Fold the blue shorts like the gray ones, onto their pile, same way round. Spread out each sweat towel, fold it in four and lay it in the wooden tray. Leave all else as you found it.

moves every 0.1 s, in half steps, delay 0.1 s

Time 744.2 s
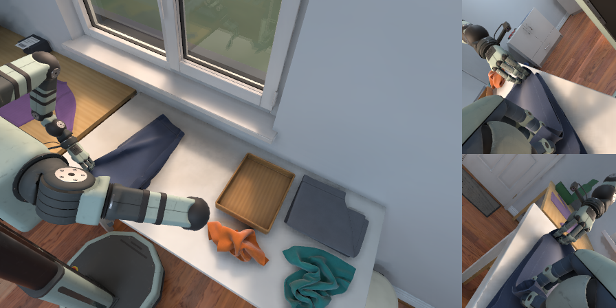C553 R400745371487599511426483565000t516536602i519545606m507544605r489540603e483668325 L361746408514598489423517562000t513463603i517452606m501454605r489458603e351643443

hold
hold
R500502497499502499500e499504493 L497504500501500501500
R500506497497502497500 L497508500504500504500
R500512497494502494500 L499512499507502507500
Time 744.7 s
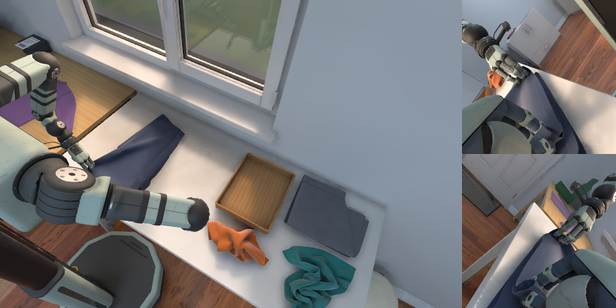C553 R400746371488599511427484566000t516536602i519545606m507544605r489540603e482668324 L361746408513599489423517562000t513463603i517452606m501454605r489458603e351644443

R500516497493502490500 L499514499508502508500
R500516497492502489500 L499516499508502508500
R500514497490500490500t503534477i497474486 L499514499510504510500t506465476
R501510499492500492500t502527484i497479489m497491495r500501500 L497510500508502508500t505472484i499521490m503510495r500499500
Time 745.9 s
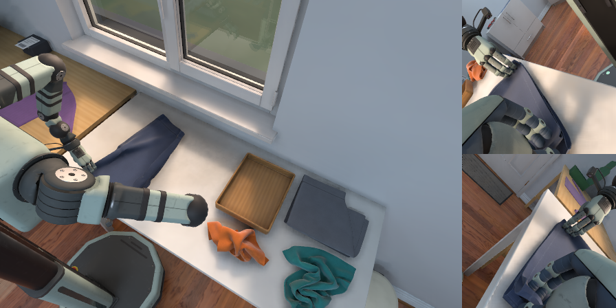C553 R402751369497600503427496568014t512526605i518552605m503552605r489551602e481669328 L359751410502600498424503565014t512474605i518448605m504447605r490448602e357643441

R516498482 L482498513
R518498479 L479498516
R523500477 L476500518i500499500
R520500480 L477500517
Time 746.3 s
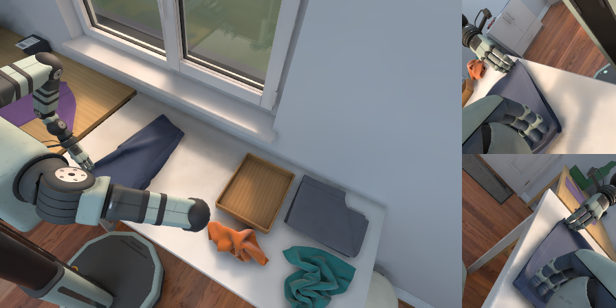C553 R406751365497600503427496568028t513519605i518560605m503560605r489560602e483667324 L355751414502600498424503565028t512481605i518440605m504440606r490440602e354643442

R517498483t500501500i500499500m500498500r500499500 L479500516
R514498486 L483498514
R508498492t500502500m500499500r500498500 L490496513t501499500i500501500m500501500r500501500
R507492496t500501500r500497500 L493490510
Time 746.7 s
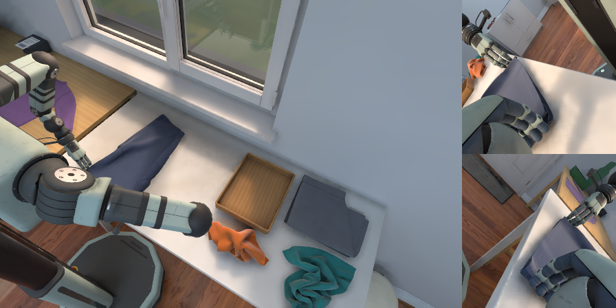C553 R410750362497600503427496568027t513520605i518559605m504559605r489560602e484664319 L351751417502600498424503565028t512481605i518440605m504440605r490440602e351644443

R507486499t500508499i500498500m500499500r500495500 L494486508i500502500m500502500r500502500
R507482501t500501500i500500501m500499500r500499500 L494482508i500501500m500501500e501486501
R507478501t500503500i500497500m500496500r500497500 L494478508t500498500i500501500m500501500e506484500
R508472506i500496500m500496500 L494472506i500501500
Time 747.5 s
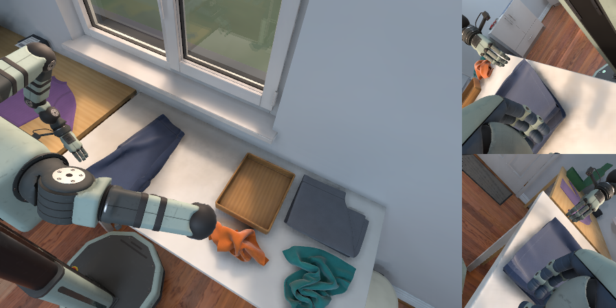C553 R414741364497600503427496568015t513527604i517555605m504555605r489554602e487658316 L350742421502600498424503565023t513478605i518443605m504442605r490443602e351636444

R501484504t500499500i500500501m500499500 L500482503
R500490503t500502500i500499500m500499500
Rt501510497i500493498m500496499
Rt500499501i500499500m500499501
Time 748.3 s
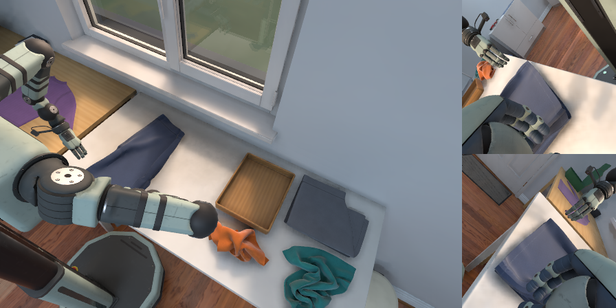C553 R414738365497600503427496568014t512527604i518553605m504553606r489554602e488656316 L350739422502600498424503565023t513478605i518443605m504443605r490443602e351632444

R482492547499516499500t500496500i500504500m500503500r500503500 L496492504500492500500
R477490562499522499500t500499500i500501500m500501500r500501500 L496490507500490500500
R473490572499526499500t500496500i500504500m500504500r500504500 L496488510500486500500i500499500m500499500r500499500
R473490578499528499500t500499500i500501500m500501500r500501500e480520576 L494488511501486501500
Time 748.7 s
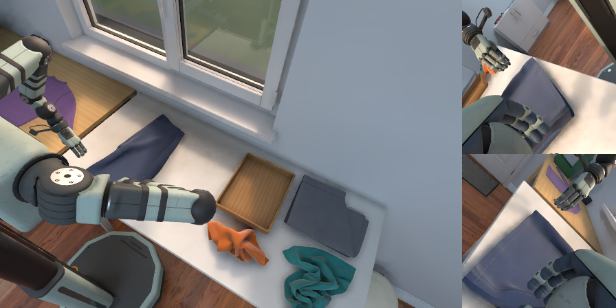C553 R410737376498600502437497578019t512524605i518555605m504555605r489556602e487658325 L350737423502600498420503560024t513479605i518442605m504442605r490442602e350631444

R472492576500528500500t500495500i500504500m500504500r500504500 L496488513501486501500t500502500i500498500m500498500r500498500
R473494575500528500500t500499500i500501500m500501500r500501500 L497488514501486501500t500501500i500499500m500499500r500499500
R473494572500528497500t500496500i500504500m500504500r500504500 L497488514501486501500t500503500i500498500m500498500r500498500
R473494572500528497500t500499500i500501500m500501500r500501500 L499488516500486500500t500500499i500500499m499500500r500500501
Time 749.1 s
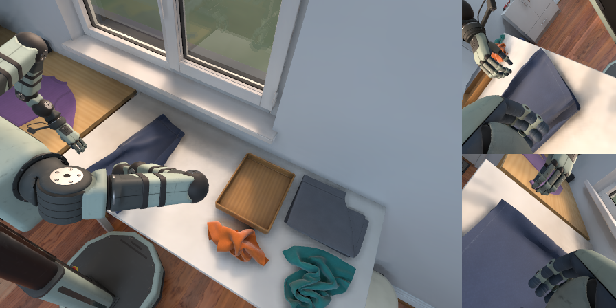C553 R405735393499600501454498589025t512521605i518558605m504558605r489558602e481662342 L349734426501600499414501551027t513480605i518441605m504441605r490440602e347628445

R473496569500530500500t500496500i500504500m500504500r500504500 L497490517500486500500t500503500i500498500m500498500r500498500
R475498568500530500500t500499500i500501500m500501500r500501500e451518561 L497490517501484501500t500500499i500499500m500500499r500499500
R475498565499528499500t500496500i500504500m500504500r500504500e448524555 L499490518501484501500t500503500i500497501m500497500r500497500
R476498564499528499500t500499500i500501500m500501500r500501500e443524551 L499490518501486501500t500501500i500499500m500499500r500499500
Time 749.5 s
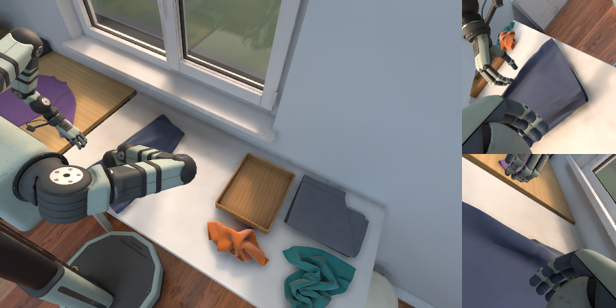C553 R399735409500600501475499597030t512518604i518561605m503561605r489561602e472665358 L349732431501600500409501541030t513482604i518439605m503440605r490439602e345625446

R477498562500530500500t501495500i500504500m500504500r500504500e442522544 L497492520501484501500t500503500i500497500m500497500r500497500
R477500562500530500500t501499500i500501500m500501500r500501500e442522538 L499492521501482501500t500501500i500499500m500499500r500499500
R475502565500530503500t500495500i500504500m500504500r500504500e438522537 L500492523500480500500t500504500i500496500m500496500r500496500
R473504566501530504500t500499500i500501500m500501500r500501500e435520534 L500492525500480500500t500501500i500499500m500499500r500499500
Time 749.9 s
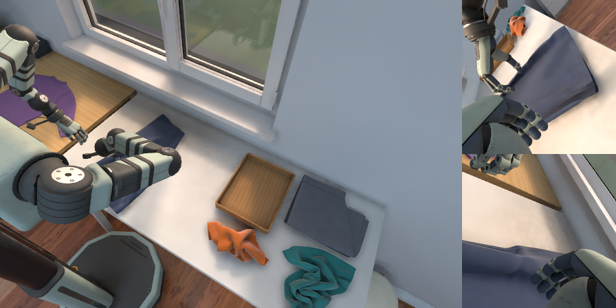C553 R394735423499600500497500600036t513515604i518564605m503564605r489564602e459670367 L348731436500600500404500530034t512484604i518437605m503437605r490436602e342623446

R476508566503530503500t500496500i500504500m500504500r500504500 L497492528501478499500t500505500i500496500m500496500r500496500
R477510565503530503500t500499500i500501500m500501500r500501500 L499490530501478499500t500501500i500499500m500499500r500499500
R477514559501530504500t500496500i500504500m500504500r500504500 L500492531500478500500t500504500i500496500m500496500r500496500
R480516551501532504500t500499500i500501500m500501500r500501500 L503494531501478501500t500501500i500499500m500499500r500499500
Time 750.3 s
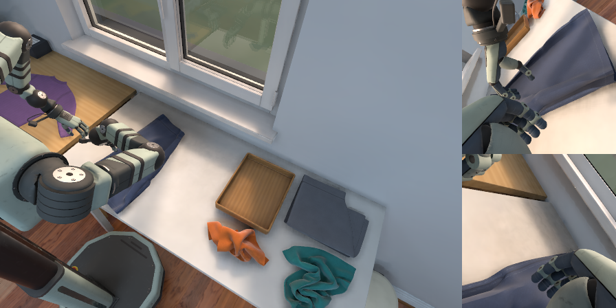C553 R388737438496600501519500598042t513513605i518567605m503567606r489567602e445673374 L348729442500600500401500514041t512487605i518434605m503434605r490433602e338621446

R486518537503532503500t500495500i500504500m500504500r500504500 L506494531501478501500t500504500i500496500m500496500r500496500
R490524524503528503500t500498500i500501500m500501500r500501500 L506494531500478500500t500501500i500499500m500499500r500499500
R497534511501518501500t500495500i500504500m500504500r500504500 L509496525500478500500t500504500i500496500m500496500r500496500
R501542501501508501500t500493500i500506500m500506500r500506500 L509498520501480499500t500501500i500499500m500499500r500499500
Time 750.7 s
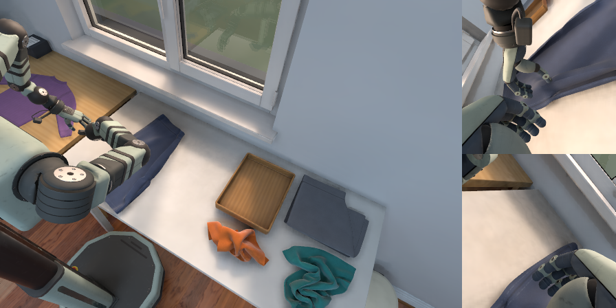C553 R385742446494600503540500592048t512509605i518570605m503570605r489570602e433675378 L349729450500600499400500497046t512490605i518431605m503431605r490431602e336619446

R503542497t500490500i500509500m500509500r500510500 L507498516503484500500t500505500i500496500m500496500r500496500
R503536494t500489500i500511500m500511500r500511500 L507498513501488501500t500505500i500496500m500496500r500496500
R501520496t500489500i500509500m500511500r500511500 L504498504500494500500
Rt500489499i500511499m500511500r500512499
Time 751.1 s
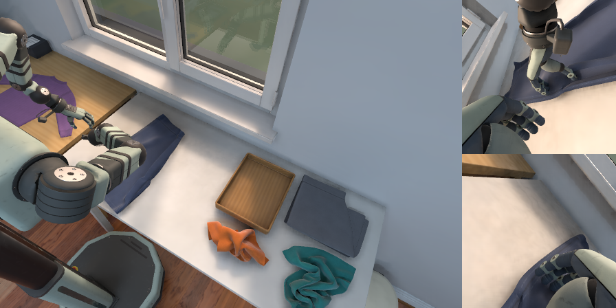C553 R385751446494600503542500591070t512498605i518581606m503580606r489581603e430676378 L350729453500600500401500486055t512494605i518427606m503427605r490426602e336619446

R500500497
Rr500507499
Rr500501500
hold
R503498497 L503498497
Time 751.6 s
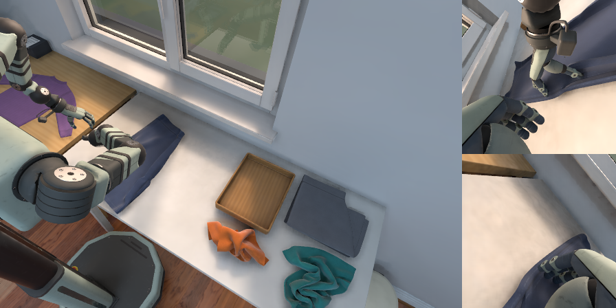C553 R385752446494600503542500591081t512490603i518588605m503589606r489591602e429676378 L350729453500600500401500486057t512496605i518426605m503426605r490425602e336619446

R504498496
hold
L501498496
hold
hold
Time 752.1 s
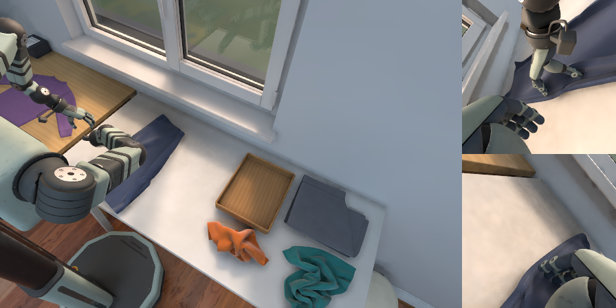C553 R385752445494600503542500591081t512489603i518588605m503589606r489591602e430676378 L350729453500600500401500486057t512496605i518426605m503426605r490425602e336619446

R506498492 L501500499500498500500m500499500
R513498487 L506500500500496500500t501501500i500499500m500498500r500499500
R521500482500502500500 L510500501500494500500
R525500475 L511498503500494500500t500502500i500498500r500498500
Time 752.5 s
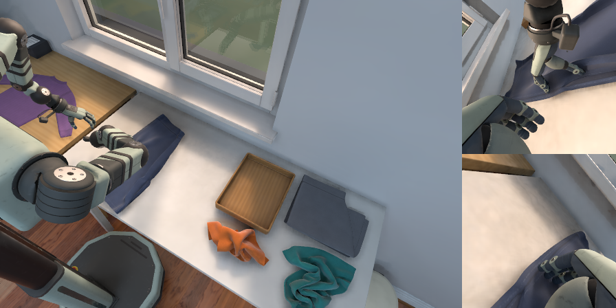C553 R387751444494600503542500591081t512489603i518588605m503589606r489591602e432677377 L351729454500600500401500484058t512496605i518425606m503425605r490425602e336619446

R530500470e538508482 L513500501501492501500m500499500
R533498470r500499500 L516500501501490501500
R535500467 L516500501500488500500t500501500r500499500
R535500467 L517502500501488499500i500499500m500499500
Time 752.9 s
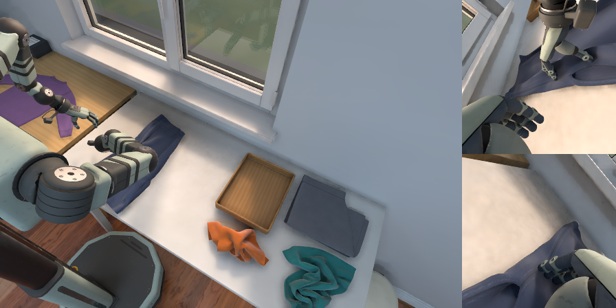C553 R394752438494600503542500591081t513490603i518588605m503589606r490590602e439678374 L354729455500600500403500478061t512498605i518424606m503424605r489423602e338618446

R535500467 L517504497501488499500
R534500469 L517504497500490500500r500499500
R535500467 L520502497500490500500
R534500466 L521504496500488500500t500501500
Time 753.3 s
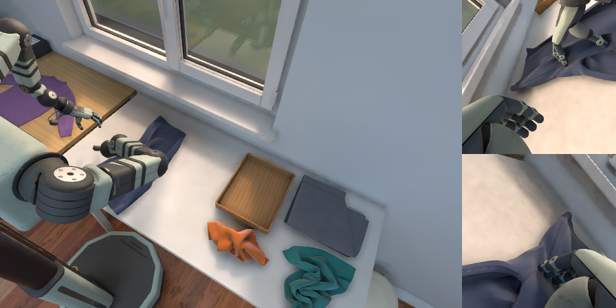C553 R401752432494600503542500591081t513490603i518588605m503589606r490590602e448677370 L357730455500600500405500469062t512498605i518423606m503423605r489423602e339619446

R534500466m500501499 L523504494500488500500
R534500469r499500501 L523504494501488501500i500499500m500499500
R534500469e535494476 L524504496501488501500
R534500466 L524504496500490500500r500499500
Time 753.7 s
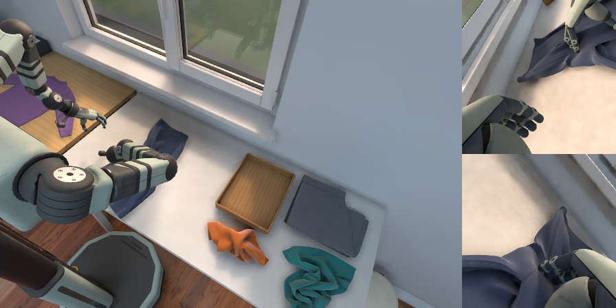C553 R408752426494600503542499591081t513490603i518588605m503590605r490590602e456676366 L362732454500600500408500461064t512499605i518423606m503423605r489422602e343619445

R534500466 L524506493501490499500
R534498469r499499500 L524506493501488499500t500501500
R534500469t499499499 L525506491500488500500
R534500469 L525506491500488500500i500499500m500499500
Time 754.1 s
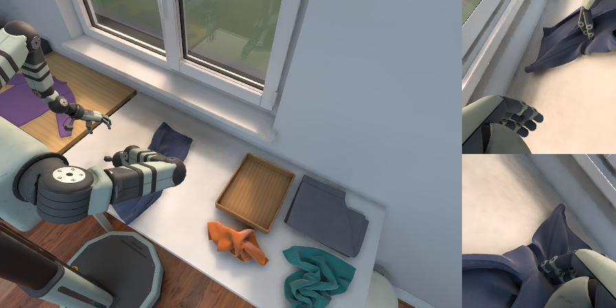C553 R415751419494600503542500591081t513490603i518588605m503590605r490590603e463673361 L367733454500600500412500453064t512499605i518422606m503422605r489422602e346619444

R535500467 L527506490500488500500
R534500466t499498499 L525504491501490501500
R534500466t499499500e530482473 L528506491501490501500e534504486
R537500466t499500500r498500499 L530506490500488500500
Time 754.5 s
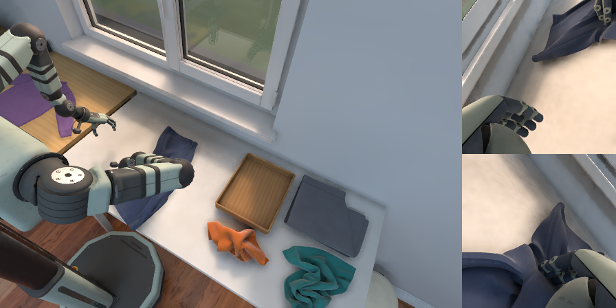C553 R423752413494600503542500591081t513489603i518588605m503590605r490590602e470669357 L373735452500600500416500446066t512500605i518422606m503422605r489421602e351620443

R541500462t500501500 L533508487500488500500
R542500460t500502500 L535508487501488499500
R541500462t500502500r499500500 L535508487501490499500
R537500466t499505501i500499500m500497500r499497500 L535508484500490500500
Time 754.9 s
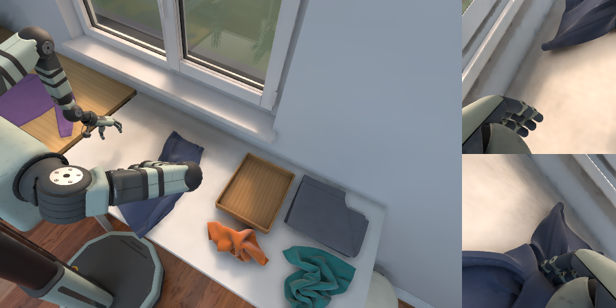C553 R431752405494600503542500591081t513491603i518588605m503590605r489590601e476664351 L380737450500600500421500439066t512500605i518422606m503421605r489421602e358620440

R525500475t499503501i500501500m500499501r499499501 L531508486500488500500
R513498482500502500500t499507502i500498500m500496500r499495501 L527506487500488500500
R504488490497510497500t499506502r500495501e503512483 L524504487500492500500
R497476494496516493500m500498500r500496500e499526479 L520504489501494501500
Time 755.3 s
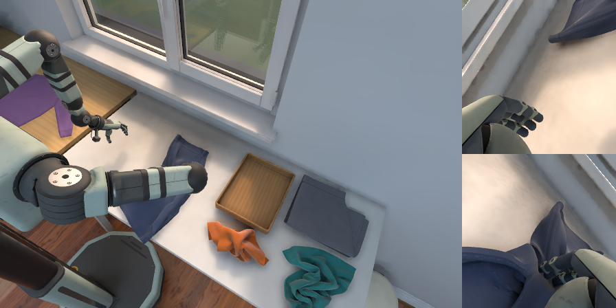C553 R436751400494600503543500590078t513496604i518585606m503587605r489588602e480660348 L387739447500600500426500432066t512500605i518422606m503421605r489421602e363621438

R492464497496518493500t499500500i500499499m500497500r500496500 L517504491501494501500
R492458500497518494500t500500499i500500499m500495500r500496500 L514502492501494499500
R492462503499514496500t500499499i500501499m500495500 L508502494
R496472501499508496500 L504502496500498500500
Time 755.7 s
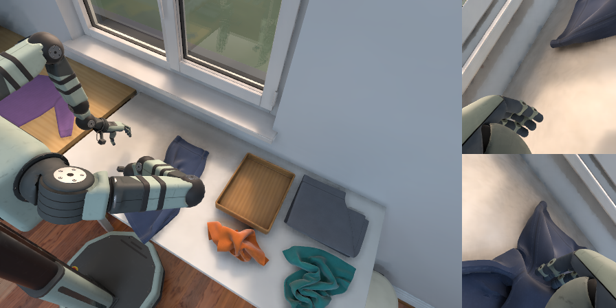C553 R435744400498600501555500584071t512498605i517580607m503583605r489583602e478668342 L391740445500600500429500429066t512500605i518422606m503421605r489421602e366622436

R500484500497504497500i500503498
Rt500502500i500507498r500499500
Rt500512501i500502499m500496500r500497500
Rt500499500i500507498m500500501r501500500
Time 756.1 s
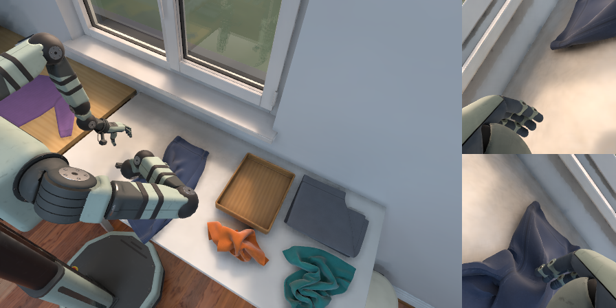C553 R435741400500600500557500582070t513499604i517581607m503581605r489581602e474677338 L391740445500600500429500429066t512500605i518422606m503421605r489421602e366623436

Rt500497500i500502499r500501500
Rm500502500 L499498499
R494498500 L497498500
hold
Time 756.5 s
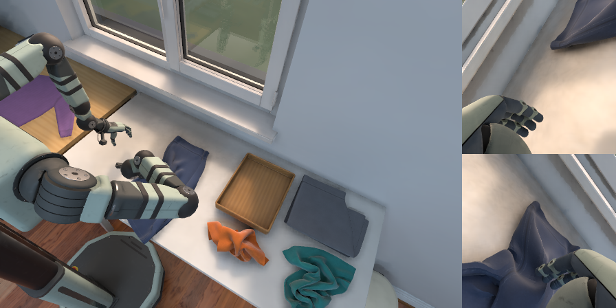C553 R435741400500600500557500582070t512498605i517580607m503581606r489581602e474677338 L391740445500600500429500429066t512500605i518422606m503421605r489421602e366623436

hold
Rt500501500i500505498m500499500
Rt500510501i500502500m500497500
R497498500t501520501i500496501m500494500
R501494496t501524499i500492501m500493500 L503496494
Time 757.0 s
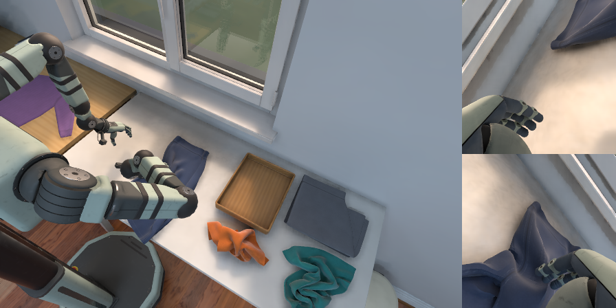C553 R435741401500600500557500582065t512502605i517581607m504579605r489581602e473678338 L391740445500600500429500429066t512500605i518422606m503421605r489421602e366622436

R510492490501498499500t500492499i501502499m500503500 L511492489
R521488482i501504498m500505500 L524486479500498500500r500501500
R531482475500496500500 L535482467500496500500t500494500i499503500m500502500
R538480467499494501500 L544482459t500499500i499500500
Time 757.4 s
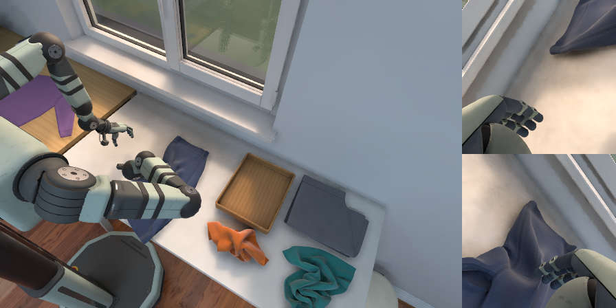C553 R438739398500600500556500583065t513503605i518580606m503580605r489581602e476675336 L395738443500600500430500428066t512500605i518422606m503421605r489422602e368621435

R542478466500494500500 L552482453500496500500t500498500m500501500r500502500
R544482465500494500500 L555484453t501489500i500506500m500504500r500503500
R542486466500492500500 L554488455501496499500t500499500i501500500m500501500r500501500
R541490467r500499500 L552492453501496499500t500499500i500503500m500503500r500502500e528516477
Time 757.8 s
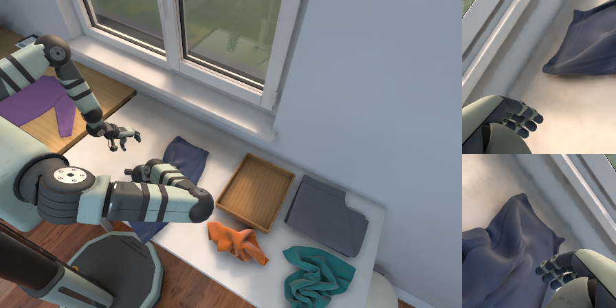C553 R448736391500600500552500585070t513498605i518581606m504581605r489581602e485662328 L406735433500600500432500427056t513493605i517425606m503424605r489424602e374619429

R541494467501496501500 L552498450500496500500e516526490
R541498470t500501500m500499500 L552502450e511540497
R540498472t500506501i500497500m500498500 L551504452500498500500e508544497
R540500472t500501500i499500500m500499500r500499500 L551506452500498500500i500501500r500501500e511554497
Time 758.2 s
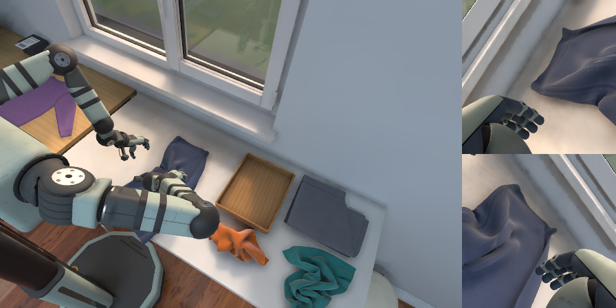C553 R457735384500600500550500587070t513499605i518581606m504580605r489581602e489653315 L418735422500600500434500425056t513494605i517426606m503426605r489425602e379624426

R538502470t500506500i500497500m500498500 L551508452500498500500t500496500m500501500e511558492
R537502475t500498499i500500499m500499500e499482465 L549510453501498499500t500500499i500499500e511562486
R533502476t500502500i500498500m500498500 L544512456501498499500t500498500i500501500e510562482
R527502482t500497500i500501500m499500500r500499500 L535512465500498500500t500502500e510548482
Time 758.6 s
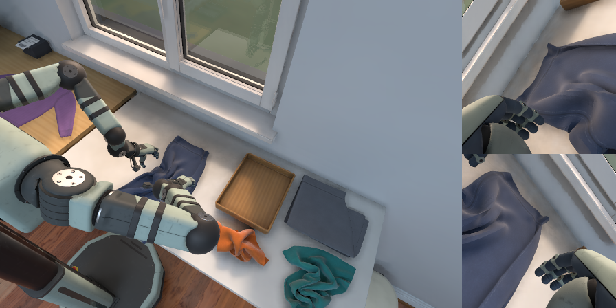C553 R466735379500600500550500587064t513502605i518578605m504579605r489580602e488650305 L430736412500600500435500424054t513493604i517426606m503427605r490426602e381637424

R518504484m500501500 L525512472e508538483
R510502490m500501500 L516506484e504526487
L504502493
L499500499
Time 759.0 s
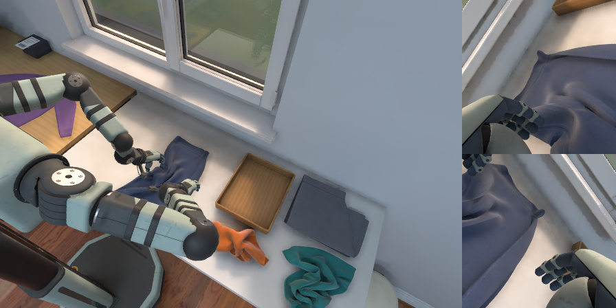C553 R470736376500600500550500587067t513500605i518579605m503579605r489579602e488647301 L435739408500600500436500423055t513494605i517427606m503427605r490426602e383645421

R497498500
hold
hold
L499502499
L499506499
